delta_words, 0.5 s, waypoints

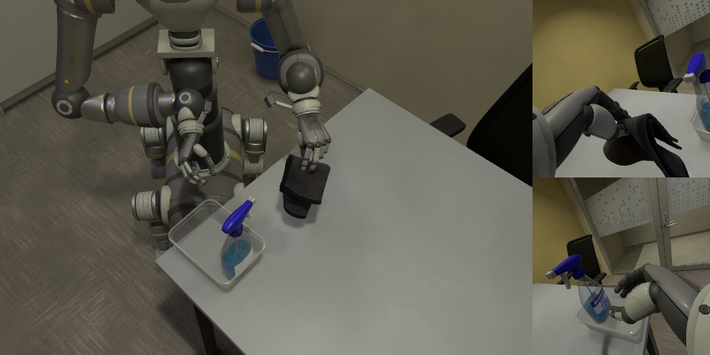R -124 939 696, 64 50 -58, -65 -3 -76, 22, tips 13 22 104, 20 56 105, 5 57 105, -8 34 56, -18 33 50. L 112 861 674, -3 92 -40, -34 36 87, 2, tips 8 -28 105, 20 -41 105, 6 -45 106, -9 -36 47, -18 -35 43. Camera 1119, 2 80 60, 100 -2 0

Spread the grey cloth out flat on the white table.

R right 100 down 16 away 28 tipnear 2 cw 6 tipright 5 open 1t500500500i500500500m500500500r499500500l500500500 L left 21 up 22 near 21 tipaway 1 ccw 18 tipleft 1 close 2t509460478i495517491m497521487r500500500l501501500
